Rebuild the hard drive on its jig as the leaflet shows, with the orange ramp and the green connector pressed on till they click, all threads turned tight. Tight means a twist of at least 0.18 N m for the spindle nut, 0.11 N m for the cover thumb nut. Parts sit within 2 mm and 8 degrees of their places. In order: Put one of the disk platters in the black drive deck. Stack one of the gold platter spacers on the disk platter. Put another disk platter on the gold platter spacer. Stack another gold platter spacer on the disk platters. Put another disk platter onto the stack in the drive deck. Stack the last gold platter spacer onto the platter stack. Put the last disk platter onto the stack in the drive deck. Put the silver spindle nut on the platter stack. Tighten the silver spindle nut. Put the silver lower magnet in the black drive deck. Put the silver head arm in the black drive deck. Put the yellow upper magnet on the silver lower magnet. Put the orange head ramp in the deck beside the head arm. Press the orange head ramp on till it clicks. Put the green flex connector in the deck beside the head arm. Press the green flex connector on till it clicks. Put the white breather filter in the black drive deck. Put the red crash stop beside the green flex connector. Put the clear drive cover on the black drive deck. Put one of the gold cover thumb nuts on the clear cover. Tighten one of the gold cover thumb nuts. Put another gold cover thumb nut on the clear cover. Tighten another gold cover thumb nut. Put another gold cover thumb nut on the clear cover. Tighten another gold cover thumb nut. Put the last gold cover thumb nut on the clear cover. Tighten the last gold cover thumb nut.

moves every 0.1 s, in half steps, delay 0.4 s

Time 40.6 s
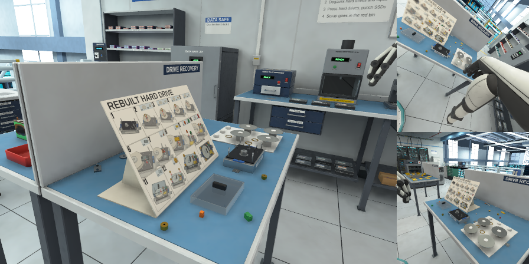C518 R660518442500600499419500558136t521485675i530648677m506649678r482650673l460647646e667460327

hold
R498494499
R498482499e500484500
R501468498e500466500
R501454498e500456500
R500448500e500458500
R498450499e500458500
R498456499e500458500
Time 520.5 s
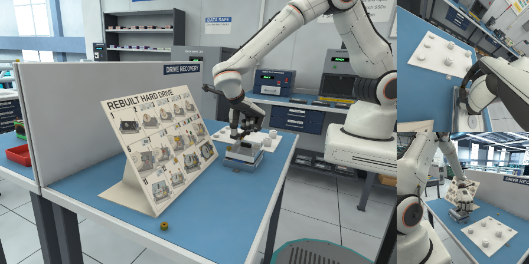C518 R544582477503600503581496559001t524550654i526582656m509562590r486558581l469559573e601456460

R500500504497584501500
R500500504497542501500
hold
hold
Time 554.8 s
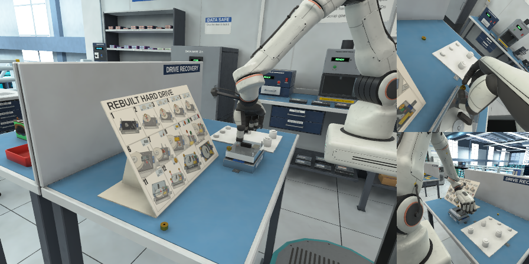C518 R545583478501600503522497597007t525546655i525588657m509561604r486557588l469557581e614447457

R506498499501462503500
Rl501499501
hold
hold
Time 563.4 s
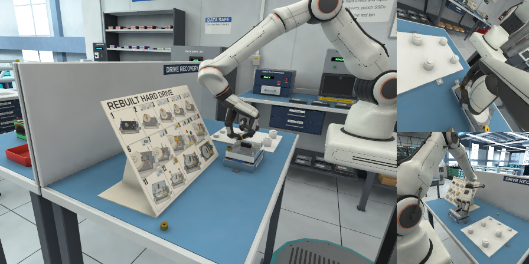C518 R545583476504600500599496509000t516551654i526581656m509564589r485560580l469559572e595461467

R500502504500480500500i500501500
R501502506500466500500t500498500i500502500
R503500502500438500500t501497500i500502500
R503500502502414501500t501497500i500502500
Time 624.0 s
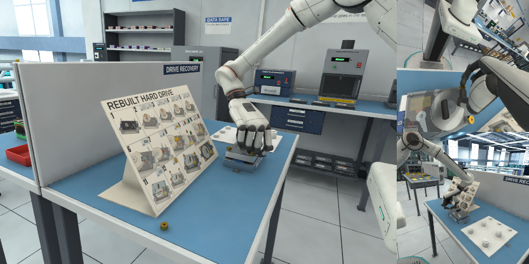C518 R547583437502600497543496410000t523551654i531581656m509564589r486561580l469559572e590462409

R504500500500462500500t500498500i500501500
R504500500502434501500t500498499i500501499
R504500498500406500500t500498499i500501499
R502498497501392498500t501497500i501502499
R502498497501390498500t500498500
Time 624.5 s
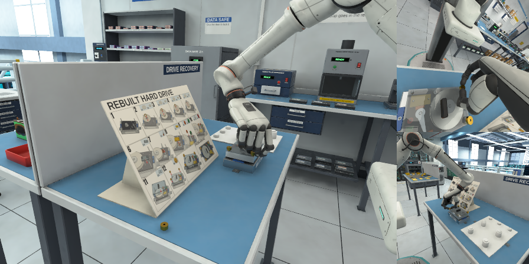C518 R547583437503600497551496414002t522550654i531583657m509564589r486561580l469559572e589462409

R504498498503390499500i499503500m500499502r500499502l500499502
R504498498503390499500t501500501i497502501m500499508r500500505
R503496499503390499500i496502501m500497510r500498505l501497507
R504496500503390499500i497501500m500498510r500498509l501499504
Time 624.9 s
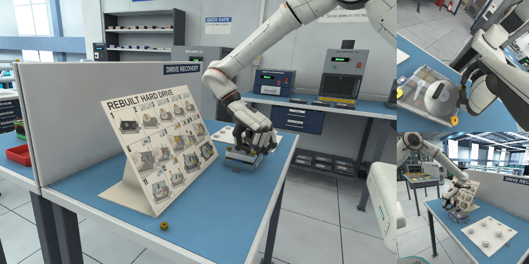C518 R548583438503600498592496461006t522547653i531584656m509564589r486561580l469559572e584460401

R504496500503388499500t501500500i497500499m500500508l502497505
R504496500503392499500r500499507l501498504
R503498502502392501500m500501503r500500503l501498504
R503498499502398501500r500500502
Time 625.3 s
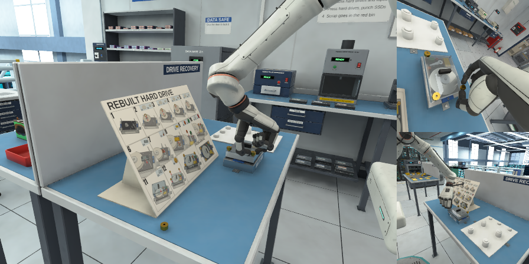C518 R548583438503600501586497551007t523546655i528588657m509561598r486559585l469557577e592448385

R505498496502438501500l500501502
R503498495501476503500r500499501
hold
Rm500500501l501500501
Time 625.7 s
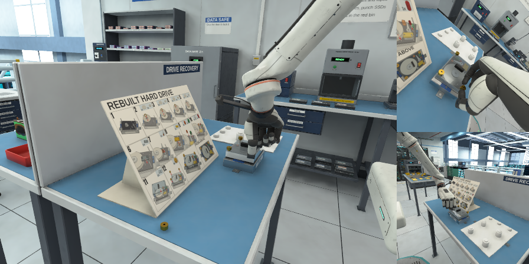C518 R548583439502600503530497595008t524546654i525588656m509562604r486558592l470554582e605441379

hold
hold
Rt500505500i500496500
hold
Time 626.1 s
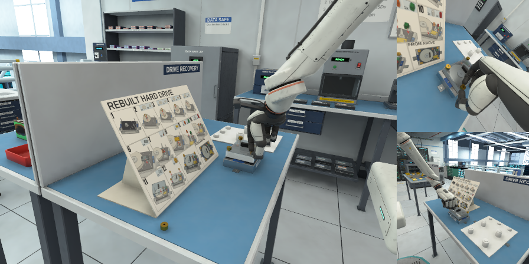C518 R548583438500600503503497600008t524546654i525588656m509562605r486557594l470555584e612439377

Ri500496500
Rt500498500i500499500
Rt501505497i501493497m500500498r500501498l500501498
Rt502513494i503487493m500499495r500500496l501500496
Rt502518491i503482490r500500496l501501496
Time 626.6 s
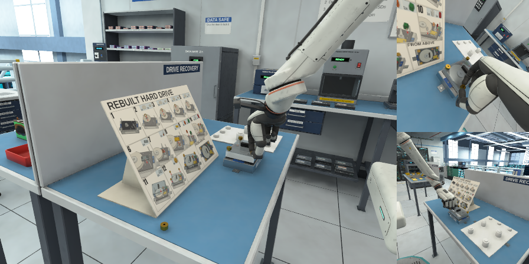C518 R549583438500600503503497600003t524549655i525585657m509561605r486557594l470555584e612439377

Rm500500495r500500496l501501496
R502498501500522500500t503518492i504482491m500500495r500500496l501501496
R502498501500562500500r500500496
R500498500501590498500m500500496r500501496l500501497
R497500498501600498500t503519491m500500496r500501496l500501497
R496500500498604499500
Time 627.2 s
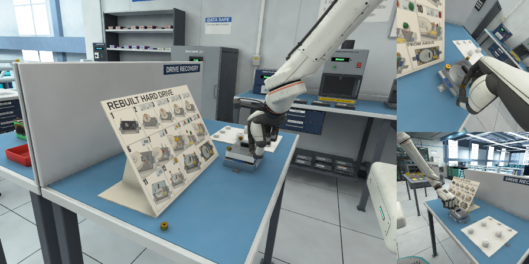C518 R549583438500600503505497600000t524551654i526583656m509561599r486557589l470556579e610439377

R497502501497600501500m500501496r499501496l500501497
R497502501497602501500
R498502503497598501500
R498502503497600501500t504519490m500502498r500502499l500501499
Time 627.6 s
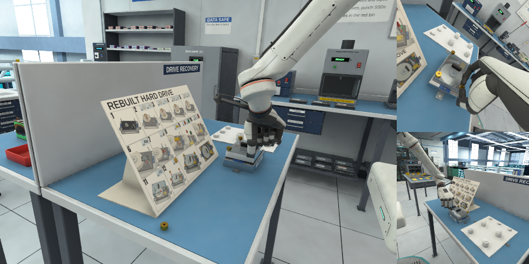C518 R549583438502600504559496581000t524551654i530582656m509561594r487558584l470557576e598444381

R500502504499600502500
R500502504499602502500
R501502506499600502500t505519490r499502499
R501502506499600502500
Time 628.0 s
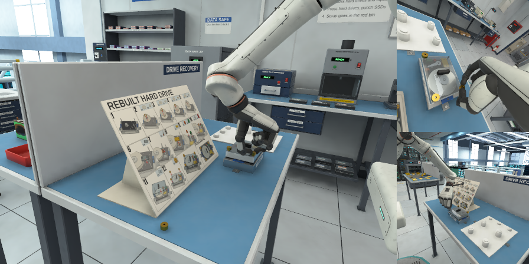C518 R548583437504600501598496518000t523551654i530582656m509562590r486558581l469558573e586454391

R503502507499600502500
R504500505498576503500
R505500503500538504500
R505500503501510503500
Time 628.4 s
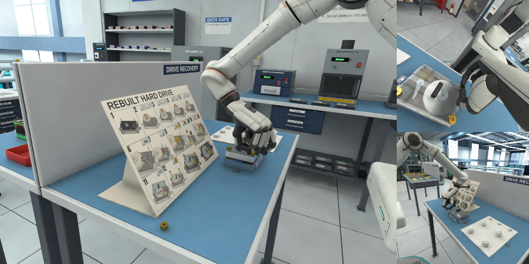C518 R547583437504600499584496445001t524551654i530582656m509564589r486560580l469559572e584462403

hold
hold
hold
R505500503500496500500t503510496i499491495
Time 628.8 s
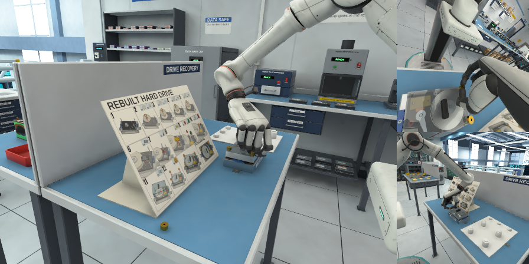C518 R547583437503600497544496410001t524551654i530582656m509564589r485561579l469559572e589462409

R506500501500490500500t500499500i500499500
R504500500502478501500i500501500
R504500500502464501500t500498500i501501500
R504500500500434500500t500498500i500502500
R504500498500404500500t500497500i500502500
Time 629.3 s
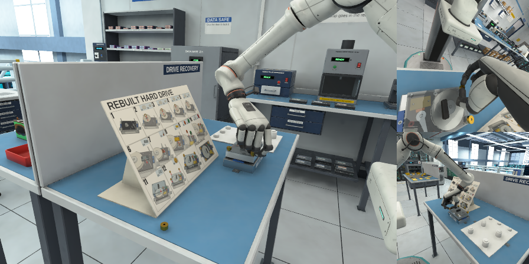C518 R547583438503600496544496410001t524551654i529582656m509564589r485561579l469559572e589462410

R500500496501392498500i500503500
R502498497501388498500
R504498498501390498500i499501500m500499504r500499502l500499502
R504498498503390499500i497501500m500498509r501500505l501496504
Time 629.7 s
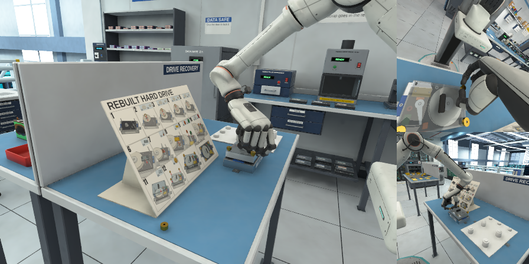C518 R548583438503600497569496428004t524548654i530584657m509564589r485561579l469559572e587462406

R503498499503390499500m500497511r501498505l500498506
R504496500503388499500i497500499m500499510r501497509l500499504
R504496500503388499500i498500500m500500507r499498507l501499508
R504496500502390501500t501500500r499499507
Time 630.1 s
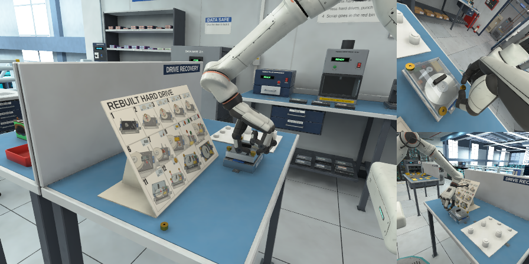C518 R548584438503600499600497501008t524546654i529587657m509564590r485561580l469559572e585457394

R503498502502390501500m500501502r499500503l501499504
R504498500502398501500r500499502l501500502
R503498495502438501500
R503498495501478503500
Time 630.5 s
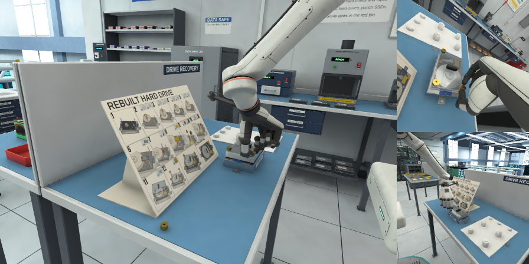C518 R549583438503600502567497574007t524546654i525587656m509561603r486558590l469556579e596446382

hold
Rm500500501
hold
hold
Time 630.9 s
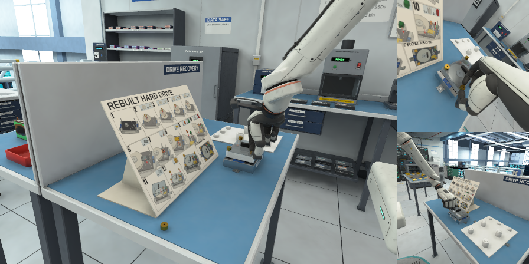C518 R549583438502600503504497600008t525546654i525588657m509562605r486557593l470555584e611439377

Rt500505500i501495500r500500501
hold
Ri501494499
Rt500501499
Rt501508496i502490495m500500496r500501496l500501497
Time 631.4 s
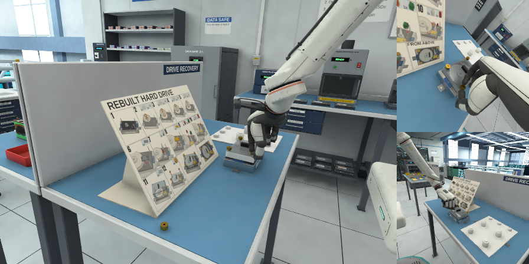C518 R549583438501600503503497600007t525546654i525588657m509562605r486557593l470555585e612439377

Rt502516492i503484490m500499495r500500496l501500496
R500498500500524500500t502518491i503482489r500500496l501500496
R498496499500564500500t502518492i503481490m500500495r500500496l501501496
R497496498501590498500i503482491m500500495r500500496l501501496
R497496498501600498500r500501496
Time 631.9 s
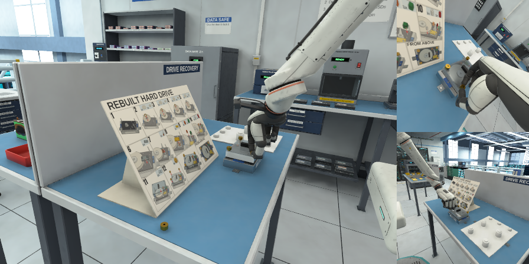C518 R549583438501600503503497600002t525549654i526583657m509562605r486557593l470556584e612439377

R497498498500600500500t505518491m500500496r500501496l500501497
R498498499498600499500t506518491m500500496r500501496l500501497
R498498499497600501500
R497498501497602501500m500501496r499501497l500501497
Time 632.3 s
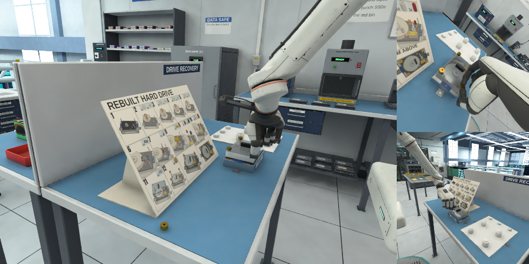C518 R549583438502600503542496591000t522551654i529581656m509561597r486557587l470557579e602442379

R497498501499602502500
R498498503500602500500
R498498503497600501500m500502499r500502498l500501499
R498498503496602502500
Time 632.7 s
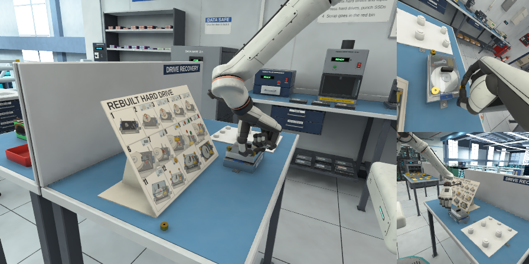C518 R548583438504600502593496537000t523551654i528581657m509561593r486558583l470558575e588452388

R500498504499602502500
R500498504499598502500
R501498503499578502500
R502498504500536504500
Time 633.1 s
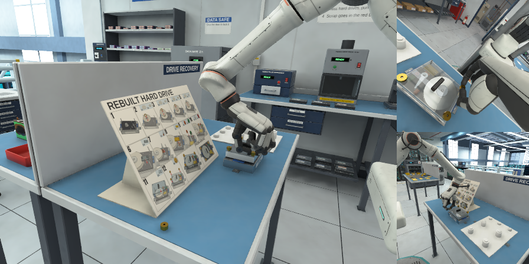C518 R548583437504600499588496453000t523551654i528582657m509563589r486559580l469559573e584462403

R502498501500510504500
hold
Rt506518491r499501499
hold
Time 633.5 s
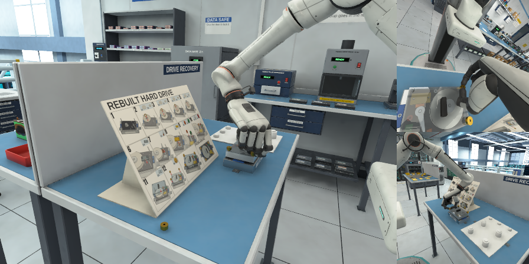C518 R547584438504600497547496412001t523551654i528581657m509564589r486560580l469560572e588462409

hold
R503498502500496500500t502509496i500491495
R503498502500490500500t499500500i500499500r501500500
R502498501500478500500t499499500i500501500
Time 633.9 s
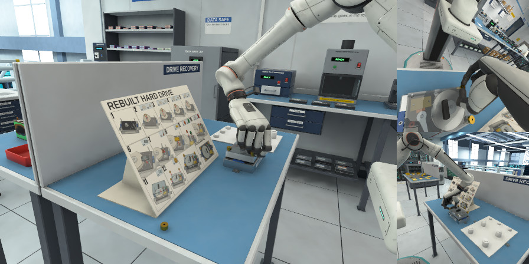C518 R547584438502600497543496410001t523551654i528582657m509564589r486560580l469560572e590462410

R503498499500464500500t500498500i501501500
R503500499500434500500i500501499
R504500498500404500500t500497499i500501499r499500500
R502498497501390498500t500497500i500502499
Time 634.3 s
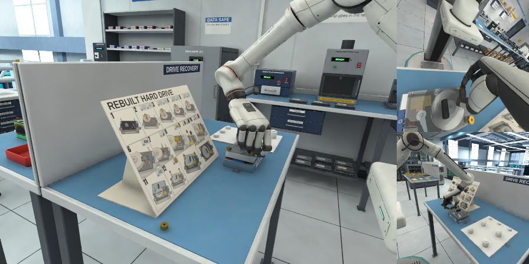C518 R547583438502600497546496411002t524550654i527583657m509564589r486560579l469560572e589462409

R502498497503390499500
R504498498503390499500t501500500i500502500m500499503r500499502l500499502
R504498498504392498500t501500500i499501500m500499508r500499505l501498505
R504496498504392498500i498501500m500499508r500499505l502496506
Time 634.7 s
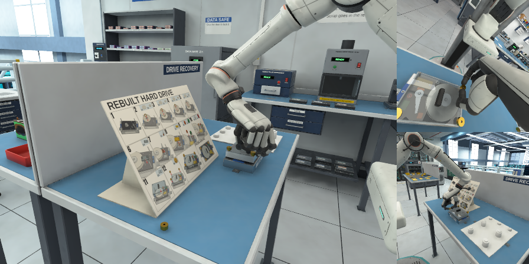C518 R548584438503600497587496451006t523547653i527585657m509564589r486560579l469560572e584461401

R506496499501390498500t500500501m500500509r500498509l501498507
R504498500501390498500t500500501i499500500m500499508
R503498502502390501500r500499507l500500504
R503498502502392501500m499500503r500500503
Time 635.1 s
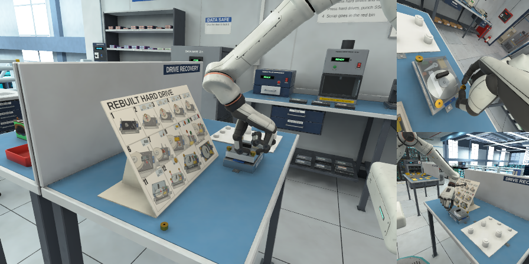C518 R548584438503600500598497521008t524546654i527587656m509563593r486559582l469558574e587454391

R506498499502396501500m499500502r500500503l500500502
R505498496501438503500l501500502
R503498495501478503500m500500501r500500501
hold
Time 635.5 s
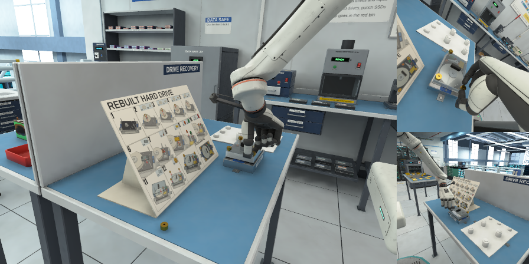C518 R548583439503600502550497586008t524546655i525588656m509562604r486557591l469556582e600444381

hold
hold
R503498499500500500500t500503500i500497500
Rt500505500i500495500
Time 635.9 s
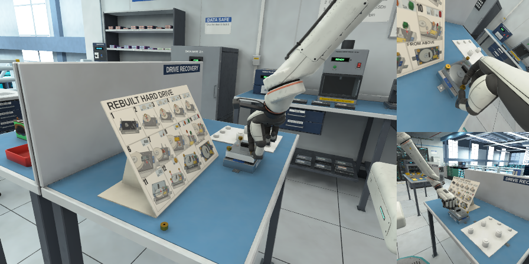C518 R548583438501600503503497600008t524546655i525588656m509562605r486557594l470556584e611439377

hold
R502500501t500503500i500499500
Rt501502498i501495497r500500499
Rt502512493i503486492m500500496r500500496l500500497
Rt503521488i504478487
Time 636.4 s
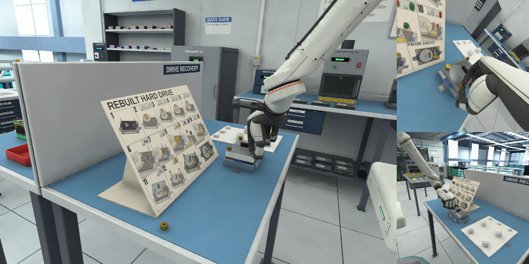C518 R548583438501600503503497600003t524549655i525586657m509562605r486557594l470556584e611439377

Rt503523488i505477487m500500495r500500496l501501496
R500498500500508500500t504524488i501477487m500500495r500500496l501501496
R500498500500544500500i499477487r500500496
R504498500500586500500t506524487m500500496r500501496l500501497
R503500499500606500500m500500496r500501496l500501497
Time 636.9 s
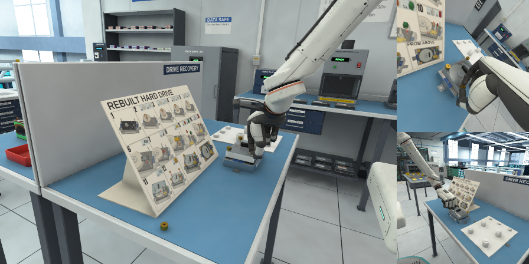C518 R549583438501600503503497600000t524551653i529583655m509562602r486557591l470556582e611439377

R502500497500608500500
R502500497498608499500t506525486m500500496r499501496l500501497
R501500498498608499500m500501496l500501497
R500502500498610499500
